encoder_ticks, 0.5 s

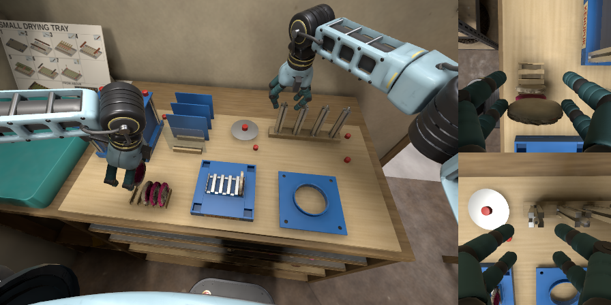R joints 94 12 -96 50 -89 82 -52, 633 -98 1052, 14 0 -99, 1 -100 0, 43, tips 19 -30 131, 19 30 131, -19 30 131, -19 -30 131. L joints 104 65 -111 132 -100 98 66, 359 290 1021, 0 34 -94, 100 1 1, 61, tips 19 39 131, 19 -39 131, -19 -40 131, -19 41 131. Torso joints 774. Base. Head 7 54. Camera 126 12 1465, 58 7 -81, 13 -99 0
3116,2183,953,2620,1040,2980,1455,43,19,-30,131,19,30,131,-19,30,131,-19,-30,131,3227,2793,782,3548,910,3158,2803,61,19,39,131,19,-39,131,-19,-40,131,-19,41,131,774,0,0,2048,2130,2662

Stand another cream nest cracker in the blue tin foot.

3119,2185,954,2624,1040,2983,1457,44,19,-31,131,19,30,131,-19,30,131,-19,-30,131,3198,2385,863,3333,1057,3164,2985,62,19,39,131,19,-39,131,-19,-37,130,-19,36,131,772,0,0,2048,2130,2662
